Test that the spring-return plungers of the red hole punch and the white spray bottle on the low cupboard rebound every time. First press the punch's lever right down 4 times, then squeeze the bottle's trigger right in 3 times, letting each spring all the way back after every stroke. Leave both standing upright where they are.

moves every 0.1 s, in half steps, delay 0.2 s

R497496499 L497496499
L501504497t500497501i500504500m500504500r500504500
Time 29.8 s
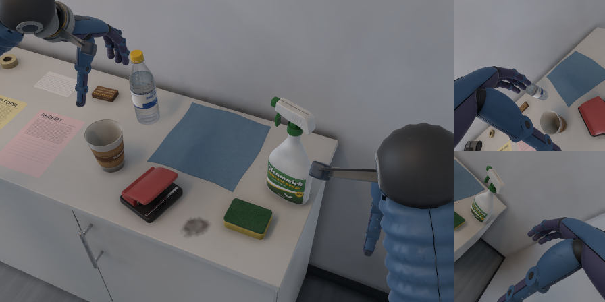C548 R553645349500600500541500591116t515473639i523611642m506611642r489611637e554679243 L439646428500600500459500409116t515527639i523389642m506389642r489389637e320651402

L506514493500496500500t500496502i500505500m500505500r500505500
L512528488500494500500i500505500m500505500r500505500
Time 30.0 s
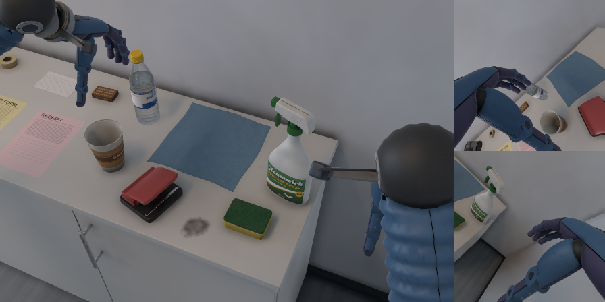C548 R553645349500600500541500591116t515473639i523611642m506611642r489611637e554679243 L439647428500600500459500409116t515526639i523390642m506390642r489390637e320651402

L518536485500494500500t500495501i500505500m500505500r500505500
L519540485500492500500t500495501i500505500m500505500r500505500
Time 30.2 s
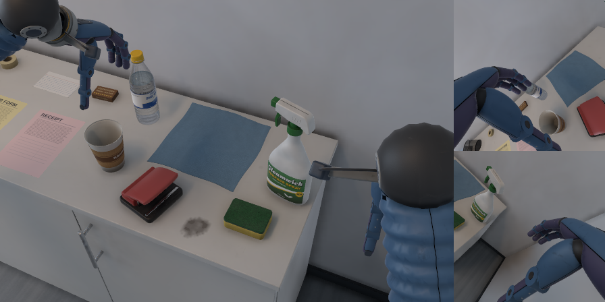C548 R553645349500600500541500591116t515473639i523611642m506611642r489611637e554679243 L440650426500600500461500408114t515523640i523394642m506394642r489393637e321653402

L519540483502492499500t500494500i500505500m500505500r500505500
L519542483502492499500t500494500i500505500m500505500r500505500
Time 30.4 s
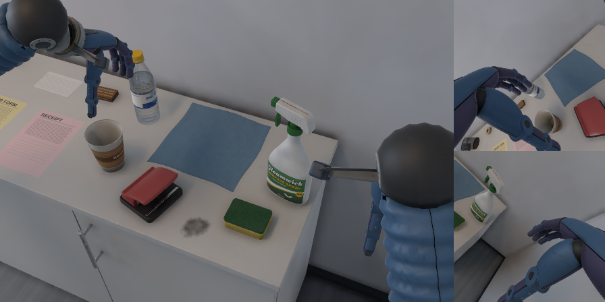C548 R553645349500600500541500591116t515473639i523611642m506611642r489611637e554679243 L443654425500600500464500407107t515519641i523398642m506397642r490397637e323656401

L519542483500492500500t500495500i500505500m500505500r500505500
L519540485500492500500t499496503i500505500m500505500r500505500
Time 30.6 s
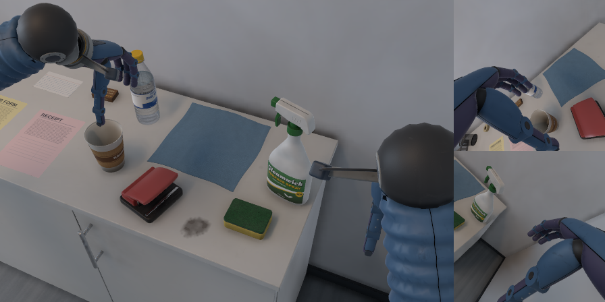C548 R554645349500600500541500591116t515473639i523611642m506611642r489611637e554679243 L445658424500600500466500406102t515516641i523400642m506400642r490399637e324657400

L519542483500492500500t500494500i500505500m500505500r500505500
L519542483500492500500t500494499i500505500m500505500r500505500e517522490
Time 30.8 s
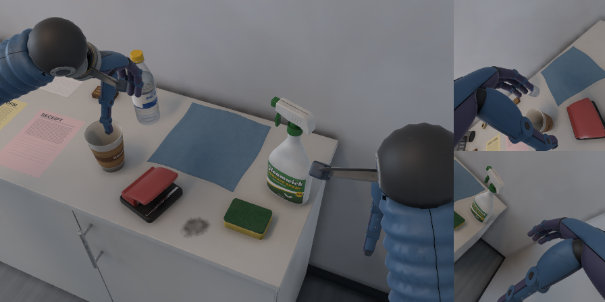C548 R553645349500600500541500591116t515473639i523611642m506611642r489611637e554679243 L447664422500600500469500405094t515513642i523404642m506404642r490403637e327661398

L520540482499492498500t500496498i500505500m500505500r500505500e517520490
L521540484499492498500i500505500m500505500r500505500
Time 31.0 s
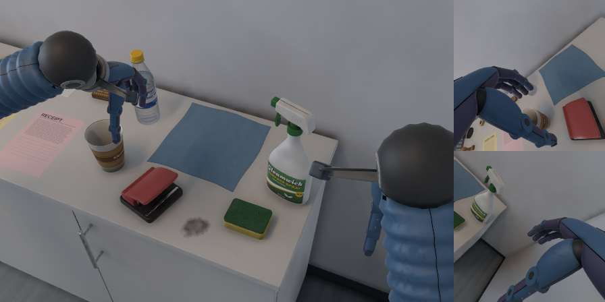C548 R553645349500600500541500591116t515473639i523611642m506611642r489611637e554679243 L450668420499600500472500404085t515507642i523408642m506407642r490407637e329663397

L519542485500492500500i500505500m500505500r500505500
L519542485502492499500i500505500m500505500r500505500
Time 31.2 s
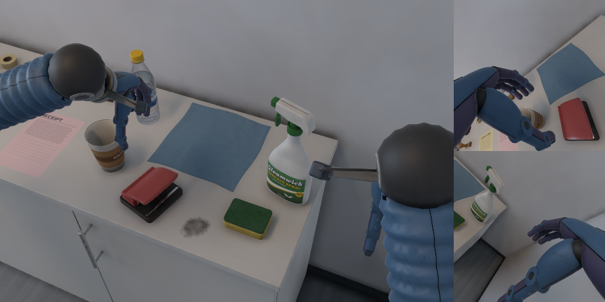C548 R553645349500600500541500591116t515473639i523611642m506611642r489611637e554679243 L452673418500600499475499403084t515509644i523411642m506411642r490410637e331666396

L520542482502492499500t500496499i500505500m500505500r500505500
L519542483500494500500t500496500i500505500m500505500r500505500
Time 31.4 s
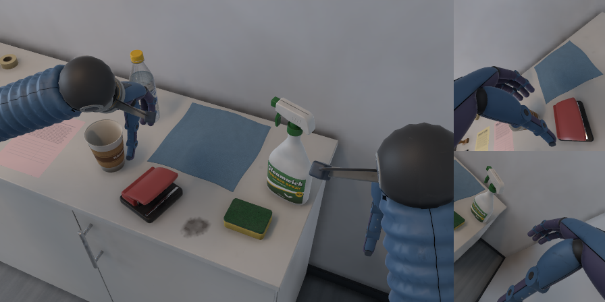C548 R553645349500600500541500591116t515473639i523611642m506611642r489611637e554679243 L454677417500600499477499403081t515509642i523413642m506413642r490413637e332667395

L519542485500492500500t500496501i500505500m500505500r500505500
L518536485t500495501i500505500m500505500r500505500
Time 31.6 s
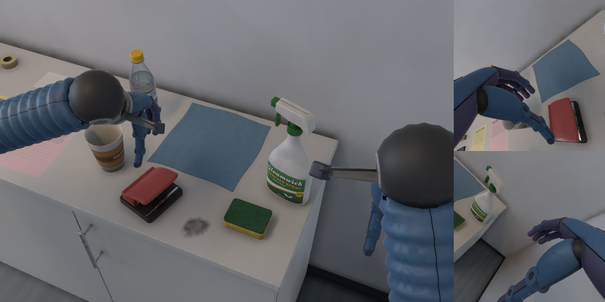C548 R553645349500600500541500591116t515473639i523611642m506611642r489611637e554679243 L457683415500600500480500402074t515506642i523417642m506417642r490417637e335671393

L512526488500494500500t500495501i500505500m500505500r500505500
L506514493t500495501i500505500m500505500r500505500
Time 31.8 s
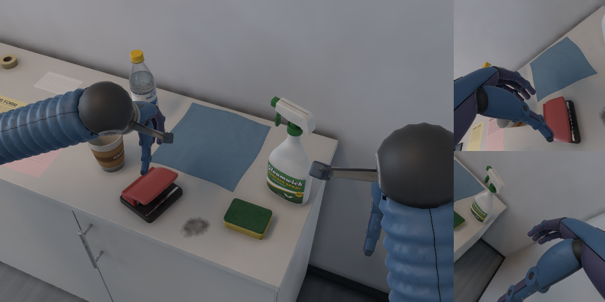C548 R553645349500600500541500591116t515473639i523611642m506611642r489611637e554679243 L459687414500600500483500402067t515503642i523421642m506420642r490420637e337673391

Lt500495501i500505500m500505500r500505500
Lt500495501i500505500m500505500r500505500
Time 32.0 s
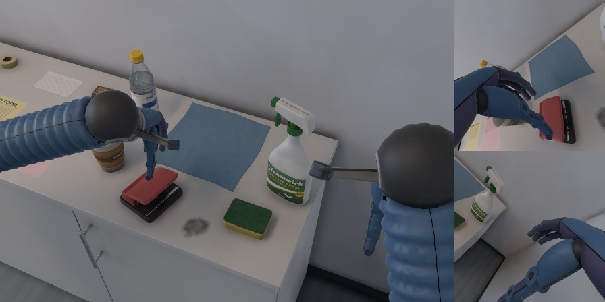C548 R553645349500600500541500591116t515473639i523611642m506611642r489611637e554679243 L460689413500600500484500401061t515499643i523424642m506424642r490423637e338674390

Lt500496500i500505500m500505500r500505500
Lt500496500i500505500m500505500r500505500
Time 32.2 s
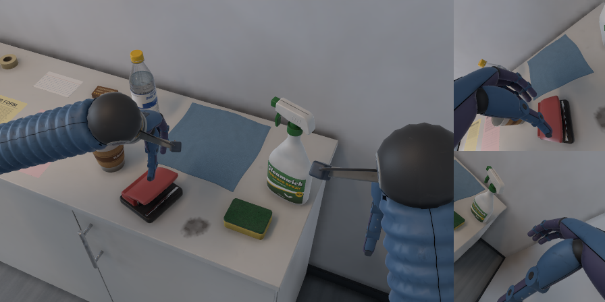C548 R553645349500600500541500591116t515473639i523611642m506611642r489611637e554679243 L460689413500600500484500401054t515496644i523427642m506427642r490427637e338675390

Lt500496500i500505500m500505500r500505500
Lt500495500i500505500m500505500r500505500
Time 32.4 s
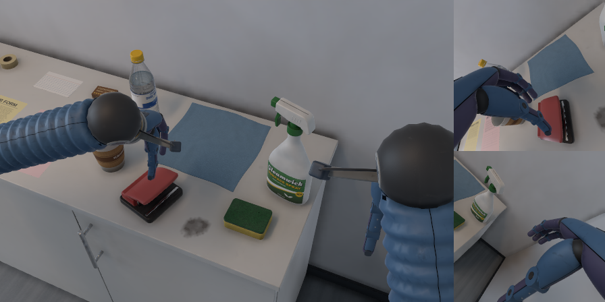C548 R553645349500600500541500591116t515473639i523611642m506611642r489611637e554679243 L460689413500600500484500401050t515494644i523430642m506430642r490429637e338674390

L497494499t500495500i500505500m500505500r500505500
Lt499495500i500505500m500505500r500505500e500494504
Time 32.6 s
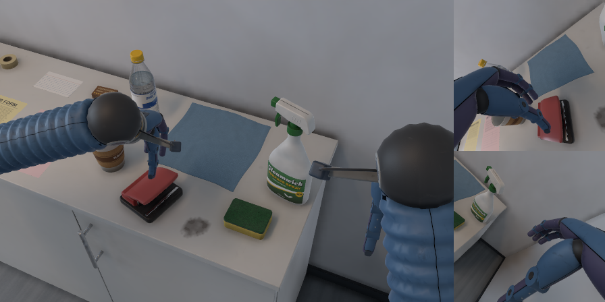C548 R553645349500600500541500591116t515473639i523611642m506611642r489611637e554679243 L460689413500600500484500401043t515491644i523433642m506433642r490432637e338674390

Lt499495500i500505500m500505500r500505500
Lt500495500i500505500m500505500r500505500
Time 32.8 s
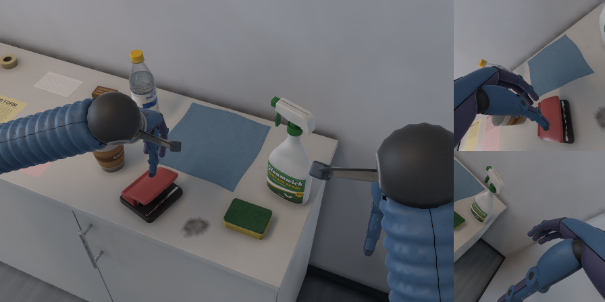C548 R553645349500600500541500591116t515473639i523611642m506611642r489611637e554679243 L460689413500600500484500401034t515486644i523437642m506437642r490437637e338674391

L497496497t500495500i500505500m500505500r500505500
Lt500495500i500505500m500505500r500505500
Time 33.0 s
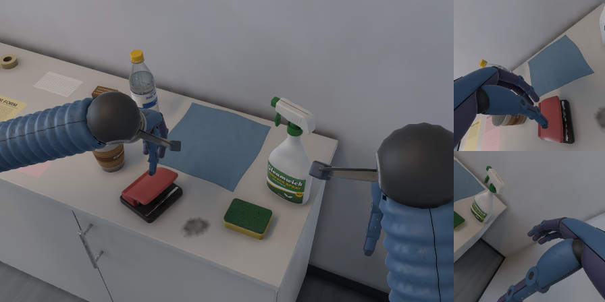C548 R553645349500600500541500591116t515473639i523611642m506611642r489611637e554679243 L460689413500600500484500401027t515482644i523441642m506440642r490440637e338674391

Lt500495500i500505500m500505500r500505500
Lt500495500i500505500m500505500r500505500
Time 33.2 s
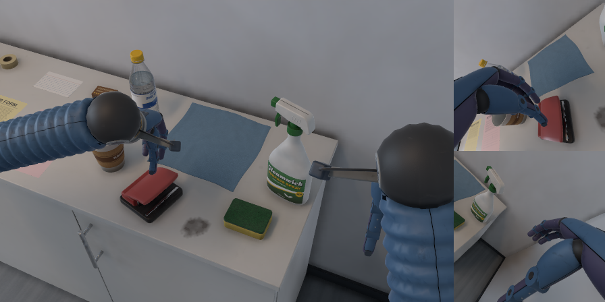C548 R553645349500600500541500591116t515473639i523611642m506611642r489611637e554679243 L460689413500600500484500401020t515479644i523444642m506444642r490443637e338674391

Lt500495500i500505500m500505500r500505500
Lt500495500i500505500m500505500r500505500
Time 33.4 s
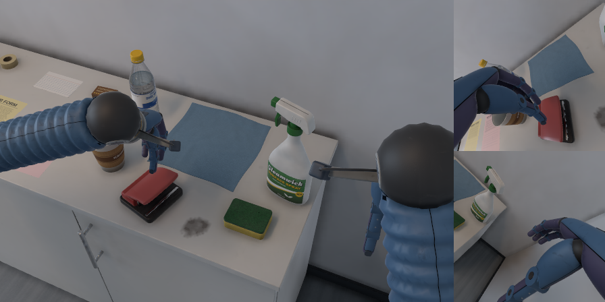C548 R553645349500600500541500591116t515473639i523611642m506611642r489611637e554679243 L460689413500600500484500401014t515476644i523447642m506447642r490446637e338674391

Lt500495500i500505500m500505500r500505500
Lt500496500i500505500m500505500r500505500
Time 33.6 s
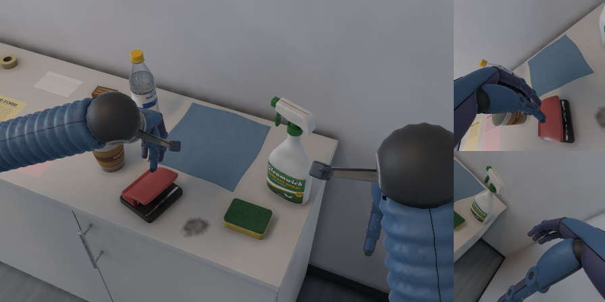C548 R553645349500600500541500591116t515473639i523611642m506611642r489611637e554679243 L460689413500600500484500401008t515473644i523450642m506450642r490450638e338674391

L497498499t500496500
L497520499t500496499r500501500
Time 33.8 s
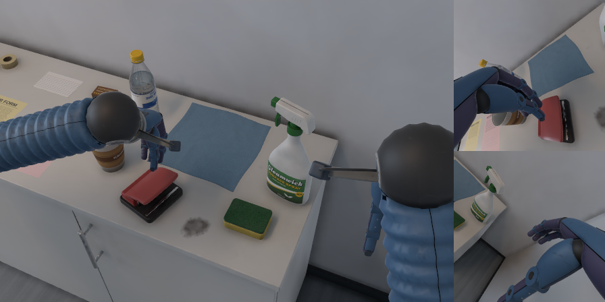C548 R553645349500600500541500591116t515473639i523611642m506611642r489611637e554679243 L460689413500600500484500401002t515470644i523454642m506454642r490453638e338674391

L499552498
L499574498t500496499
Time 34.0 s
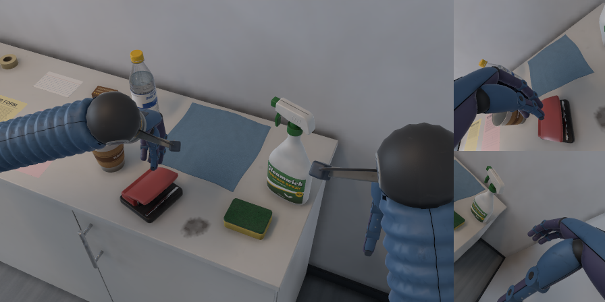C548 R553645349500600500541500591116t515473639i523611642m506611642r489611637e554679243 L460690413500600500484500401000t515468644i523455642m506455642r490454638e337674390

L499578498t500495500e488526479
L499570498i499503499m500501499e490522483
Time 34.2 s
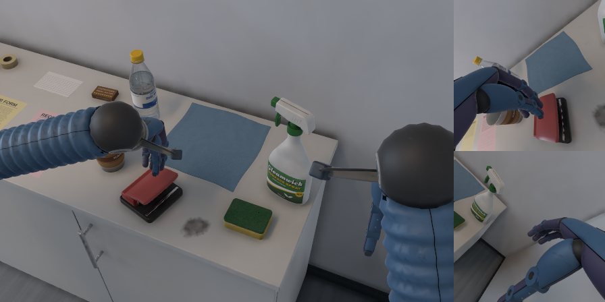C548 R553645349500600500541500591116t515473639i523611642m506611642r489611637e554679243 L460698413500600500484499401000t515466644i523455643m506455642r490454638e336677388

L497560499e493518484
L497554499e493518485
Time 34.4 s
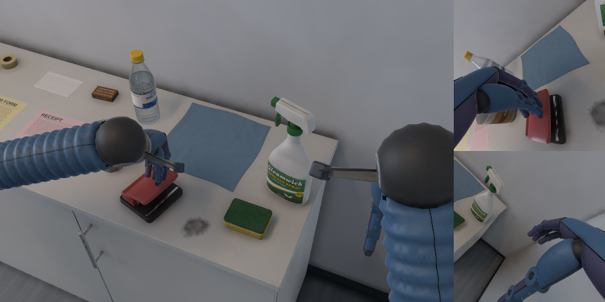C548 R553645349500600500541500591116t515473639i523611642m506611642r489611637e554679243 L460706413499600499484499401000t515465644i523454643m506455642r490454638e335680386

L496550500t501489499i499505498m500503499
L496540500t502477497i498509495m500506497
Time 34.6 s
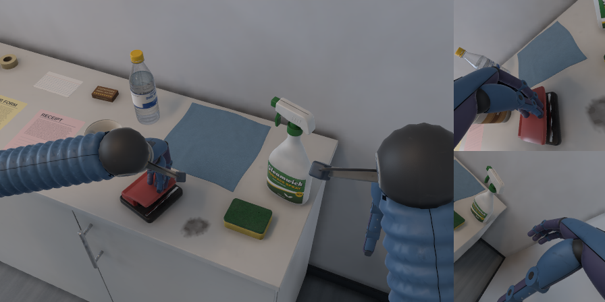C548 R553645349500600500541500591116t515473639i523611642m506611642r489611637e554679243 L461711413500600500484500401000t515466644i522457642m506455642r490454638e334681385

Lt503467494i497512493m500507496
hold
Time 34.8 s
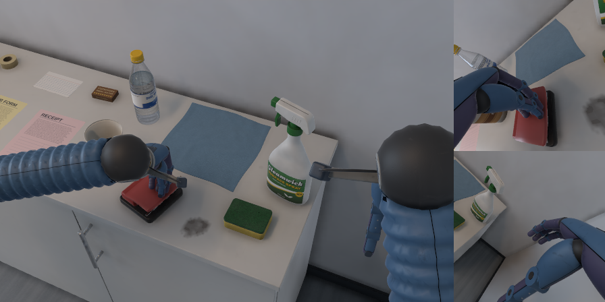C548 R553645349500600500541500591116t515473639i523611642m506611642r489611637e554679243 L461713413501600500484500401000t514466644i523458641m506457641r490454638e334682384

Lt503468494i496511494
Lt503470494i495509495
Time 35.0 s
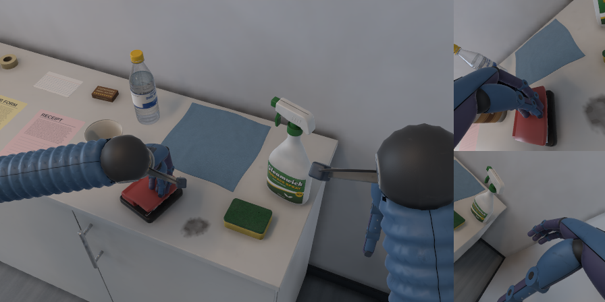C548 R553645349500600500541500591116t515473639i523611642m506611642r489611637e554679243 L461713412501600500484500401000t514465643i524459640m506457641r490454638e334682384

L494520501t503471495
L492500501t504469494i496511494
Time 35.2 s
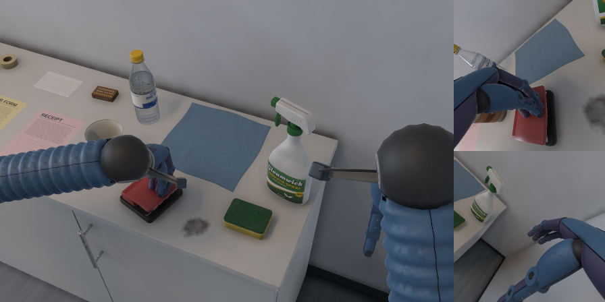C548 R553645349500600500541500591116t515473639i523611642m506611642r489611637e554679243 L461713412501600500484500401000t514464643i523459640m506457641r490454638e334682384

L493478503
L493458503t504469494
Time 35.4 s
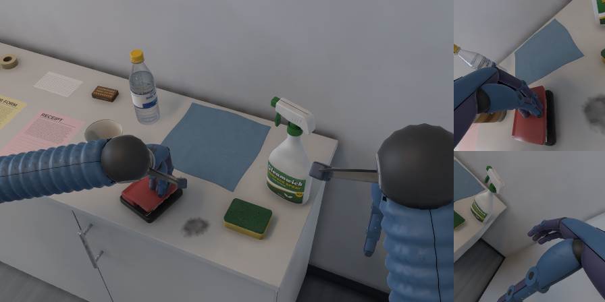C548 R554645349500600500541500591116t515473639i523611642m506611642r489611637e554679243 L461713412500600499484499401000t514463643i522457641m506456641r490454638e334682384

L496456500502500499500t503479497i497508496m500505497
L498472496t502486499i498505498m500504499e506488508
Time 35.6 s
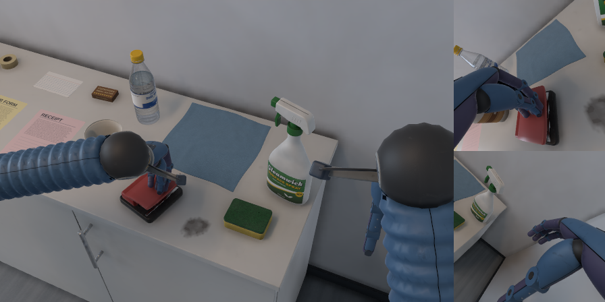C548 R553645350500600500541500591116t515473639i523611642m506611642r489611637e554679243 L460709413500600499484499401000t514462643i523457641m506455642r490454638e334681385

L498492496t502483498i498508497m499505498
L497518499t503476496i497512494m499507497
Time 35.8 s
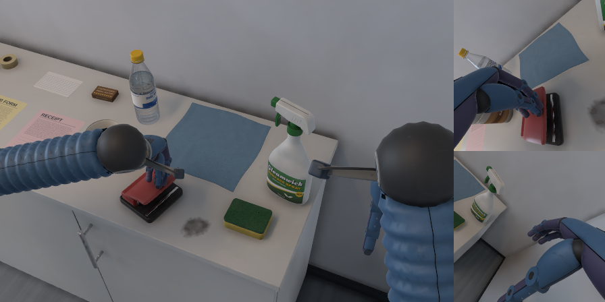C548 R553645350500600500541500591116t515473639i523611642m506611642r489611637e554679243 L460706413500600500484500401000t514462643i523456642m506455642r490454638e335680386

L497540499t503473495i496514493m499508496
L497548499t503477495i496511494m500507496
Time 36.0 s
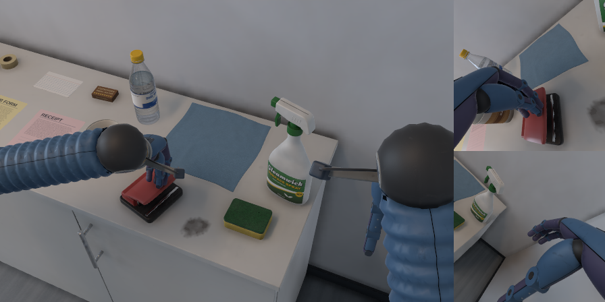C548 R554645349500600500541500591116t515473639i523611642m506611642r489611637e554679243 L460708413500600500484500401000t514461643i524456642m506455642r490454638e334680385

L496546502t503478496
L495532502t503480497i496508496m500506497
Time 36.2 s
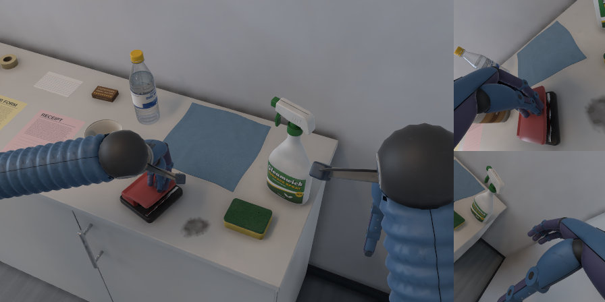C548 R553645349500600500541500591116t515473639i523611642m506611642r489611637e554679243 L461711412500600500484500401000t514460644i524457641m505455642r490454638e334681385

L494518501t503478497m500506498
L494500501t503475495i497510495e501496506
